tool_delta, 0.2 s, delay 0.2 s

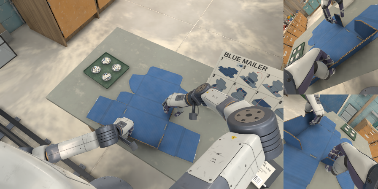R 140 818 389, -4 100 -8, -91 0 41, 30, tips 15 24 124, 21 69 125, 4 69 125, -12 70 122, -28 72 109. L -74 849 292, -2 100 -5, -46 -6 -89, 0, tips 16 -33 123, 22 -45 122, 4 -45 122, -12 -43 120, -27 -49 110. Base. Camera 1656, -1 86 52, 100 1 0

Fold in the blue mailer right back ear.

R497500503500500500494t500505500i500496500m500495500r500495500l500495500 L500502514498499500500t503471488i498509496m501504498r500500500l500500500 B500500500
